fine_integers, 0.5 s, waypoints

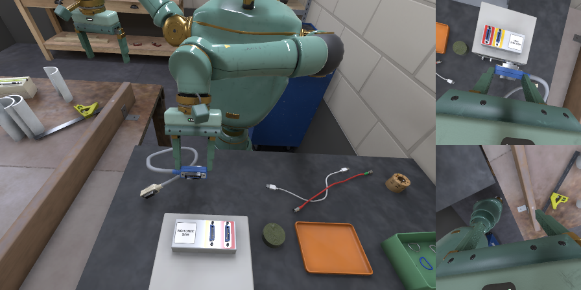R 299 -395 308, 0 0 -100, 0 -100 0, 110. L 587 -40 230, 41 9 -91, 18 -98 -1, 59. Base. Camera 867 52 595, -69 -10 -72, -20 98 5
29870,-39469,30751,31405,-3,34,11000,58700,-4027,22988,-30067,-2725,-6592,5892,0,0,0

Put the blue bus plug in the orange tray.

29867,-39404,30778,31397,-3,46,11000,59304,15381,24761,-31074,-246,-6582,4911,-1,-4,0
